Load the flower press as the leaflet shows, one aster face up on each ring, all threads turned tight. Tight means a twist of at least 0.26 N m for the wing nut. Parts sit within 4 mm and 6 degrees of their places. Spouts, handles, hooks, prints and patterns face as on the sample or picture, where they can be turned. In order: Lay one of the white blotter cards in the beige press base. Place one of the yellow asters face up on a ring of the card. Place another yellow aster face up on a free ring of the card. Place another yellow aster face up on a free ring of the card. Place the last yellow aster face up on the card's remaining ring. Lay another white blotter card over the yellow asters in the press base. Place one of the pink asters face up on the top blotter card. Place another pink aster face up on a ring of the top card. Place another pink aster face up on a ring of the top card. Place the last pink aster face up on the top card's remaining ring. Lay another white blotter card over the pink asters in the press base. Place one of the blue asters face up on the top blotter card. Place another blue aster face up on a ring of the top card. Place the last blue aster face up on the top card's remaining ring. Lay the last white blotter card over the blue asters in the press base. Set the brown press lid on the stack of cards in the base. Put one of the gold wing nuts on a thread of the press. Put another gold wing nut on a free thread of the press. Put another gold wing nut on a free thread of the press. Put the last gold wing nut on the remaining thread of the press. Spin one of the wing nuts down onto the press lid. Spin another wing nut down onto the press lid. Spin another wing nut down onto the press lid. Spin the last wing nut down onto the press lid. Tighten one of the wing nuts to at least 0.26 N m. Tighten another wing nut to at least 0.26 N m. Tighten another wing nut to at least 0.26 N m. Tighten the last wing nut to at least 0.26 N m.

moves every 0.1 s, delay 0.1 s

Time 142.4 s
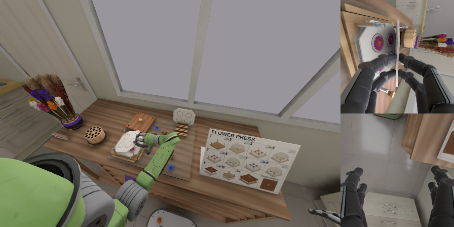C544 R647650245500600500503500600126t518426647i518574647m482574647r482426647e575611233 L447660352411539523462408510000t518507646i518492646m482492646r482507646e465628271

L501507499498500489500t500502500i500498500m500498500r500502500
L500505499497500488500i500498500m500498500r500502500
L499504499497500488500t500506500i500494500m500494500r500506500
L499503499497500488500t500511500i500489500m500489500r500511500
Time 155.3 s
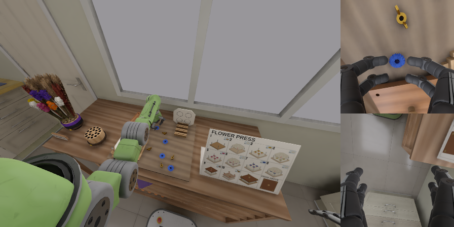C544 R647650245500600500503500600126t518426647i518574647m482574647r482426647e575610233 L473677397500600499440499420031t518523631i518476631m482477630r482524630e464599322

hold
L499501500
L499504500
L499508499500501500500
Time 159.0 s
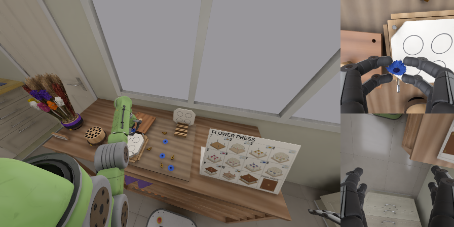C544 R647650245500600500503500600126t518426647i518574647m482574647r482426647e575610233 L435663374500600500467500406018t518517630i518484630m482484630r482516630e448601298

L476507484499495501500
L485504490
L493502495
L497500498500500500500
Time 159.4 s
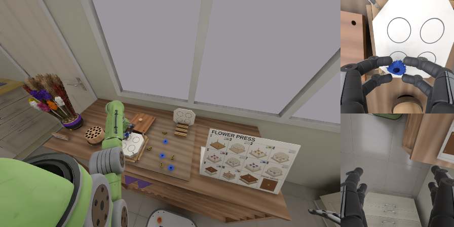C544 R647650245500600500503500600126t518426647i518574647m482574647r482426647e575611233 L425666368500600500474500403018t518517631i518484630m482484630r482516630e445603293

hold
L500499499
L500500499
L500502499
L500505499
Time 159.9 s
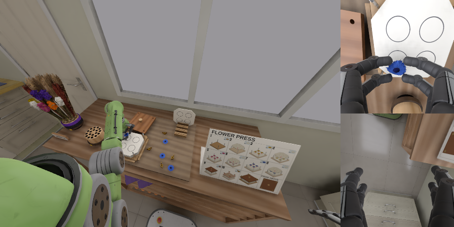C544 R647650245500600500503500600126t518426647i518574647m482574647r482426647e575611233 L424667367500600500474500403018t518517631i518484630m482484630r482516630e445603293

L501509499500499500500
L501512498
L501513499
L500512499
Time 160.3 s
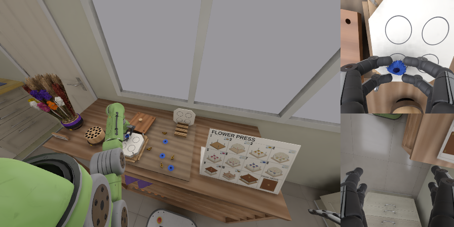C544 R647650245500600500503500600126t518426647i518574647m482574647r482426647e575611233 L424671367500600500475500403018t518517631i518484630m482484630r482516630e445604293

L500508499
L500504499
L499502499t500501500i500498501m500498501r500501500
Lt500503500i500496501m500496501r500504500
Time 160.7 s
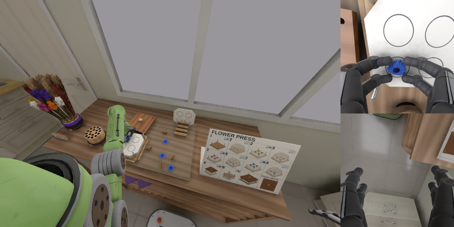C544 R647650245500600500503500600126t518426647i518574647m482574647r482426647e575611233 L425674367500600500475500403018t518517631i518484630m482484630r482516630e445606293

Lt500504500i500495501m500495501r500505500
L500499499i500496500m500496500
hold
hold
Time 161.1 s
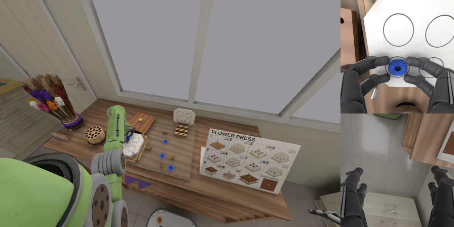C544 R647650245500600500503500600126t518426647i518574647m482574647r482426647e575611233 L424674367500600500475500403026t518521631i518479631m482479631r482521630e445606293

hold
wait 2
L500497499
L502493498500501500500t500502500i500498500m500498500r500502500
L508489495500503500500
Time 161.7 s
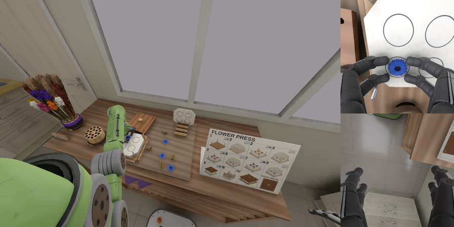C544 R647650245500600500503500600126t518426647i518574647m482574647r482426647e575611233 L424674367500600500475500403027t518522631i518479630m482478631r482521630e445606293

L516486492500507500500
L525484487500511500500
L533483484500514500500
L539483481500516500500
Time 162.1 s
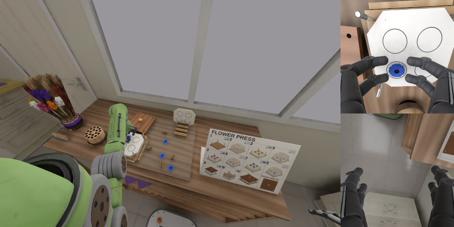C544 R647650245500600500503500600126t518426647i518574647m482574647r482426647e575611233 L431669364500600500466500406031t518523631i518477631m482477631r482523631e448605289

L542484480500517499500
L544487479499518499500
L545491479499518499500
L545497479499518500500
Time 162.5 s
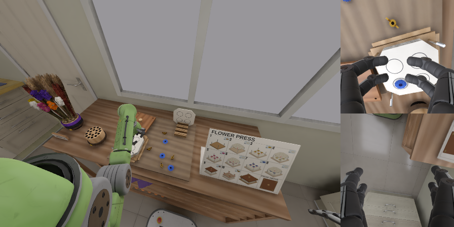C544 R647650245500600500503500600126t518426647i518574647m482574647r482426647e575611234 L447662357500600501445501417031t518523631i518477631m482477631r482523631e454609280

L544503479499518500500
L544510479499518499500
L541515480499517499500
L539521481499517499500
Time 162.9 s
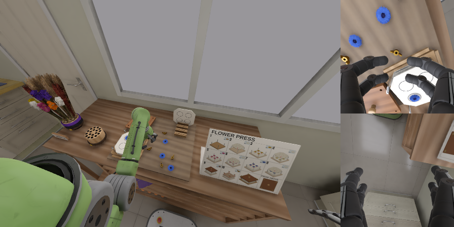C544 R647650245500600500503500600126t518426647i518574647m482574647r482426647e575611233 L464662349499600501427500431031t518523631i518477631m482477631r482523631e458612272

L537525482500516499500
L532526484500515499500
L527522486500513499500
L519515490500509499500
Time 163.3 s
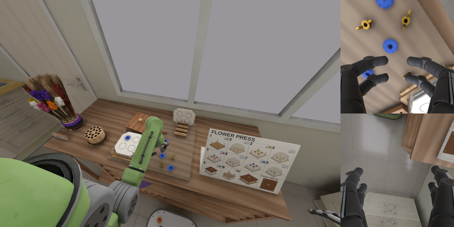C544 R647650245500600500503500600126t518426647i518574647m482574647r482426647e575611234 L482672341499600500412500452031t518523631i518477631m482477631r482523631e460617268

L511509494500505499500
L505504497500503499500
L500501498500501500500
L499500499
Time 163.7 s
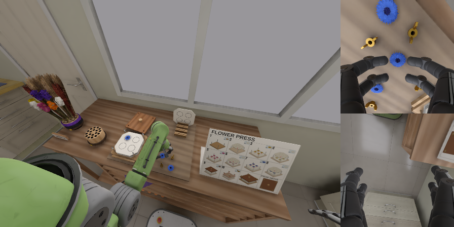C544 R647650245500600500503500600126t518426647i518574647m482574647r482426647e575611234 L488677339500600500408500461031t518523631i518477631m482477631r482523631e460619266

hold
hold
L499501499
L498504499
L498508499
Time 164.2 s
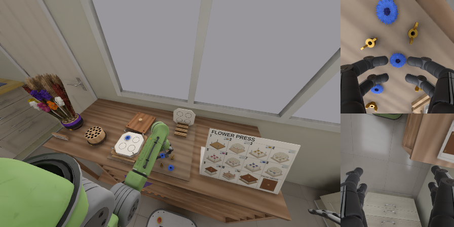C544 R647650245500600500503500600126t518426647i518574647m482574647r482426647e575611234 L488677338500600500408500461031t518523631i518477631m482477631r482523631e460619266

L498511499500500499500
L498513499
L498513499
L499509499500500500500
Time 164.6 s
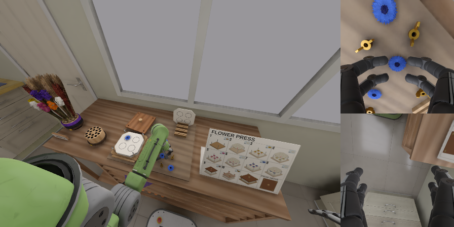C544 R647650245500600500503500600126t518426647i518574647m482574647r482426647e575611234 L487681338500600500408500461031t518523631i518477631m482477631r482523631e460621266

L499505499
hold
L499501499
L499500499t500496500i500503500m500503500r500497500
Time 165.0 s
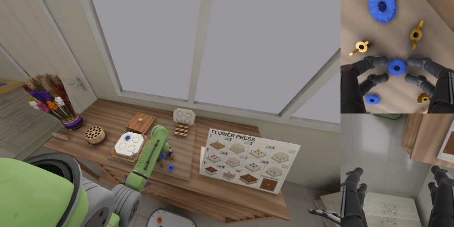C544 R647650245500600500503500600126t518426647i518574647m482574647r482426647e575611234 L487685338500600500408500461031t518523631i518477631m482477631r482523631e460622266

Lt500494500i500505500m500505500r500495500
Lt500495500m500505500
Lt500499499i500502499m500502499r500498499
Lt500500499i500501499m500501499r500499499
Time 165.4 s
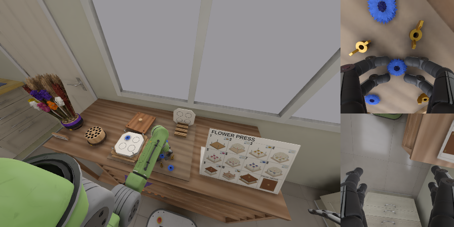C544 R647650245500600500503500600126t518426647i518574647m482574647r482426647e575611234 L487685338500600500408500461022t518518631i518480631m482480631r482520631e460622266

Lt500503500i500501500m500501500r500499500
Lt500501500i500502500m500502500r500498500
L499498499
L499496500t500499500i500501500m500501500r500499500
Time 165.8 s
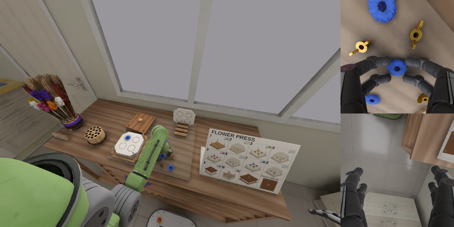C544 R647650245500600500503500600126t518426647i518574647m482574647r482426647e575611234 L487685338500600500408500461022t518520630i518482630m482482630r482518630e460622266

L496492502500502500500t500498500i500501500m500501500r500499500
L491487504500504500500t500499500
L484481507500507500500t500499501i500499501m500499501r500500501
L477476510500510500500
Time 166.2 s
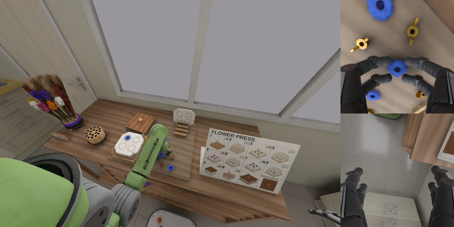C544 R647650245500600500503500600126t518426647i518574647m482574647r482426647e575611234 L486682339500600500407500463020t518519630i518483630m482483630r482517630e460621267

L472470514500513500500m500499500
L468467516500515500500
L465469517500516500500
L462473518500516500500
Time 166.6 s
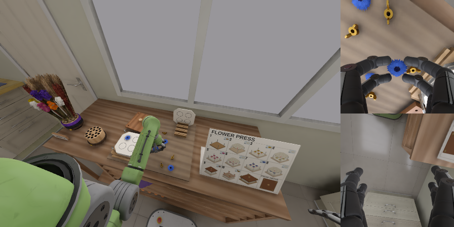C544 R647650245500600500503500600126t518426647i518574647m482574647r482426647e575611234 L475670345501600500402501480020t518518631i518482631m482482631r482517631e459617270

L460482519500515500500
L458492520500515501500
L457501521500515501500
L458507521500514501500
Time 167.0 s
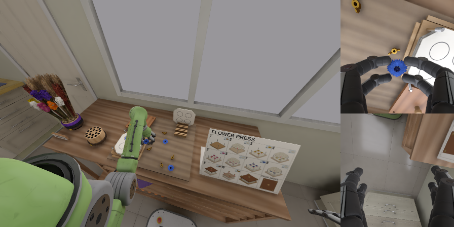C544 R647650245500600500503500600126t518426647i518574647m482574647r482426647e575611234 L461663352501600500400501500020t518518631i518482631m482482630r482517631e456615278

L462509519501512500500
L468508516501510500500
L477506510501508501500
L485504506501505501500
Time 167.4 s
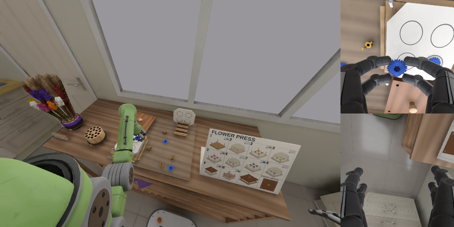C544 R647650245500600500503500600126t518426647i518574647m482574647r482426647e575610233 L444666361501600499402501521020t518518631i518482631m482482630r482517631e452617286

hold
L498500500
hold
hold
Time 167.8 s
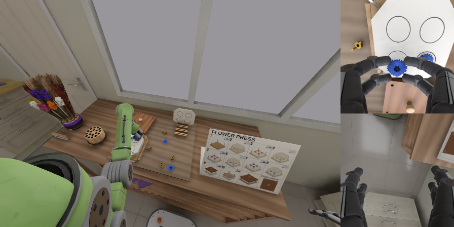C544 R647650245500600500503500600126t518426647i518574647m482574647r482426647e575611233 L440667363501600500403501525020t518518631i518482631m482482630r482517631e451617288

hold
L500502499
L500505499
L499509499
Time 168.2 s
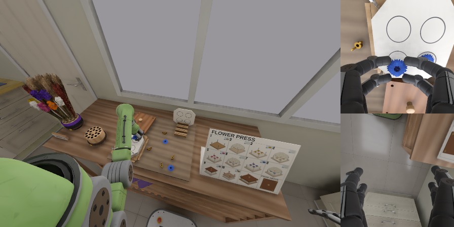C544 R647650245500600500503500600126t518426647i518574647m482574647r482426647e575611233 L440667363500600500403500525020t518518631i518482631m482482630r482517631e451618287

L499511500
L500512500
L500511499
L500508499
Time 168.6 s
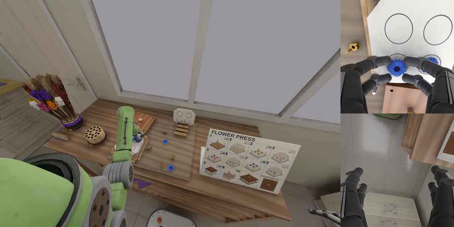C544 R647650245500600500503500600126t518426647i518574647m482574647r482426647e575611233 L440672363500600500403500525020t518518631i518482631m482482630r482517631e451620287

L499505499t500502500i500498500m500498501r500503500
Lt500504500i500496500m500496501r500504500
Lm500497500
hold
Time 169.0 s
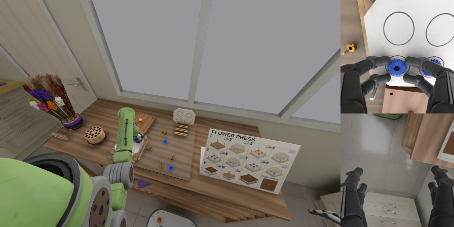C544 R647650245500600500503500600126t518426647i518574647m482574647r482426647e575611233 L440674363500600500403500525025t518521631i518480631m482480631r482520631e451621287

hold
hold
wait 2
L501496499
L502491499t500501500i500498500m500498500r500502500
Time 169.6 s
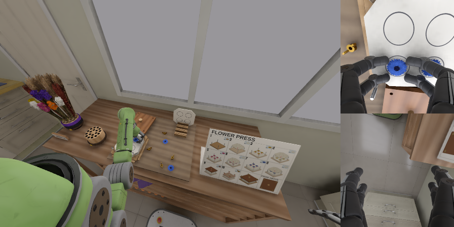C544 R647650245500600500503500600126t518426647i518574647m482574647r482426647e575611233 L440674363500600500403500525028t518522631i518478631m482479631r482521631e451621287

L507483499500501500500
L514476500m500498500
L525474501
L534477501
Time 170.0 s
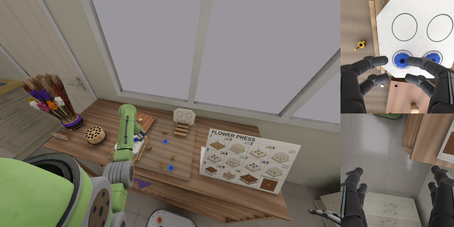C544 R647650245500600500503500600126t518426647i518574647m482574647r482426647e575611233 L444667363500600500403500526031t518523631i518476631m482477631r482523631e452618287

L543486501
L549494501500500500500
L550503502
L548511501
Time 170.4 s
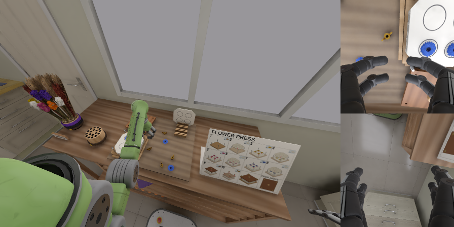C544 R647650245500600500503500600126t518426647i518574647m482574647r482426647e575611233 L463662364499600500403499526031t518523631i518476631m482477631r482523631e457614288

L547520501
L545525501
L540527501
L534524501
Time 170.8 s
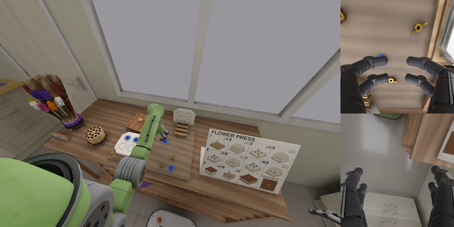C544 R647650245500600500503500600126t518426647i518574647m482574647r482426647e575611233 L482671364499600500403499526031t518523631i518476631m482477631r482523631e464615290

L524517501
L515510500
L506505499
Le502513502
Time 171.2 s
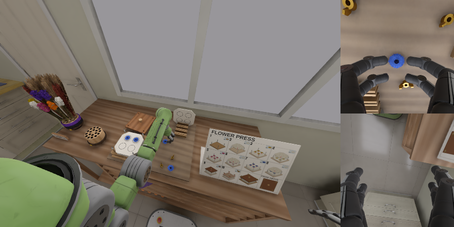C544 R647650245500600500503500600126t518426647i518574647m482574647r482426647e575611233 L492677365500600500403500526031t518523631i518476631m482477631r482523631e468618292

hold
hold
L499501500
L499504500
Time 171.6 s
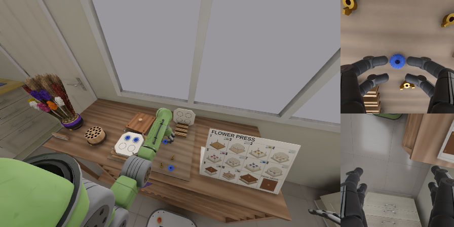C544 R647650245500600500503500600126t518426647i518574647m482574647r482426647e575611233 L492678365500600500403500526031t518523631i518476631m482477631r482523631e468619292

L498508500
L498511500
L498512500
L499511500
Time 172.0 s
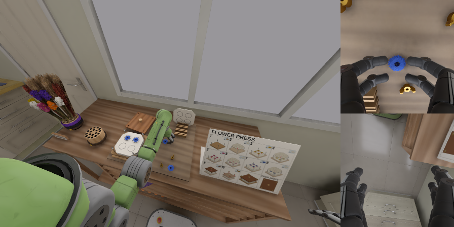C544 R647650245500600500503500600126t518426647i518574647m482574647r482426647e575611233 L491681365500600500403500526031t518523631i518476631m482477631r482523631e468620292

L499508500
L499505500
L499502499
hold
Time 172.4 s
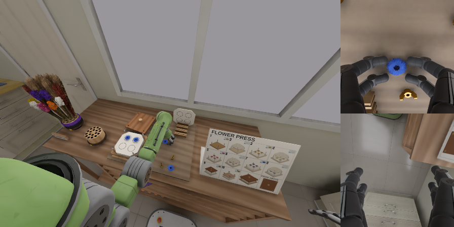C544 R647650245500600500503500600126t518426647i518574647m482574647r482426647e575610233 L491685365500600500403500526031t518523631i518476631m482477631r482523631e468621292

Lt500496500i500503500m500503500r500497500
Lt500495500i500506500m500505500r500495500
Lm500505500
Lt500499499i500502499m500502499r500498499
Li500502500m500502500r500498500
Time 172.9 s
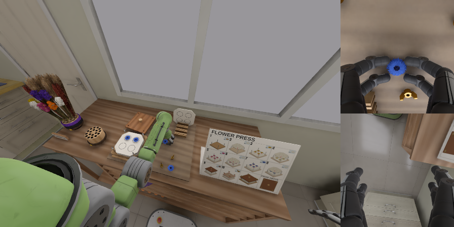C544 R647650245500600500503500600126t518426647i518574647m482574647r482426647e575611233 L491685365500600500403500526022t518519631i518481631m482481631r482519631e468621292

Lt500501499i500502499m500502499r500497499
Li500503499
L499498499i500501499m500501500r500499499
L498495499t500499501i500499500m500500501r500501500
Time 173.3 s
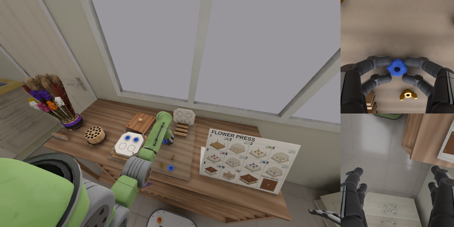C544 R647650245500600500503500600126t518426647i518574647m482574647r482426647e575610233 L491685365500600500403500526021t518519630i518483630m482482630r482517630e468621292

L493490498i500499501
L487485497
L478477495
L470470493
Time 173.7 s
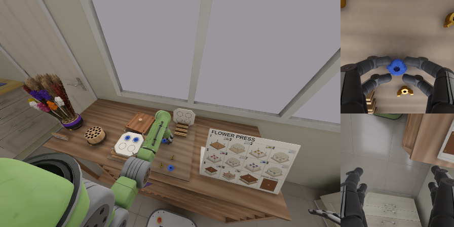C544 R647650245500600500503500600126t518426647i518574647m482574647r482426647e575610233 L489681365500600500403500526020t518518631i518482631m482482631r482518630e467620291

L463466492
L459465491
L457470491
L455477491
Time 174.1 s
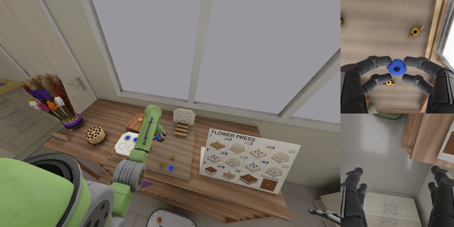C544 R647650245500600500503500600126t518426647i518574647m482574647r482426647e575611233 L478670363500600501403500526020t518518631i518482631m482482631r482518630e462617287

L451486490
L447493489
L444499488
L444502488
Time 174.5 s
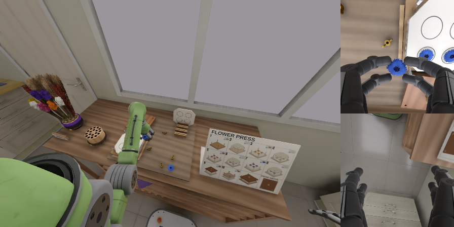C544 R647650245500600500503500600126t518426647i518574647m482574647r482426647e575611233 L456661358500600500403500526020t518518631i518482631m482482631r482518630e456615283

L445505488
L447508488
L452510490
L460509492
